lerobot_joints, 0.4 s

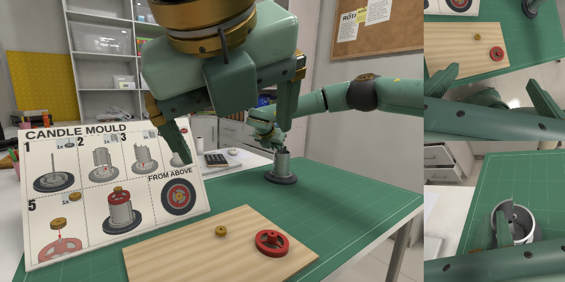R joints 115 24 -121 60 -150 109 80, 700 -391 879, 17 -74 -65, -98 -22 -1, 9. L joints 99 55 -40 143 134 -104 -84, 385 130 1053, 35 -52 -77, -51 -80 31, 110. Torso joints 190. Camera 213 289 1105, 78 -58 -24, -59 -80 0
{"right_j1.pos": 114.6, "right_j2.pos": 24.4, "right_j3.pos": -121.4, "right_j4.pos": 59.6, "right_j5.pos": -150.0, "right_j6.pos": 108.8, "right_j7.pos": 80.4, "right_grip.pos": 8, "left_j1.pos": 98.7, "left_j2.pos": 55.2, "left_j3.pos": -40.5, "left_j4.pos": 143.4, "left_j5.pos": 134.3, "left_j6.pos": -103.9, "left_j7.pos": -83.9, "left_grip.pos": 100, "t1.pos": 189.6}

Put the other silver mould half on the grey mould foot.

{"right_j1.pos": 114.3, "right_j2.pos": 24.4, "right_j3.pos": -121.4, "right_j4.pos": 59.7, "right_j5.pos": -150.1, "right_j6.pos": 108.8, "right_j7.pos": 80.7, "right_grip.pos": 0, "left_j1.pos": 98.7, "left_j2.pos": 55.2, "left_j3.pos": -40.5, "left_j4.pos": 143.5, "left_j5.pos": 134.3, "left_j6.pos": -103.9, "left_j7.pos": -83.9, "left_grip.pos": 100, "t1.pos": 189.6}
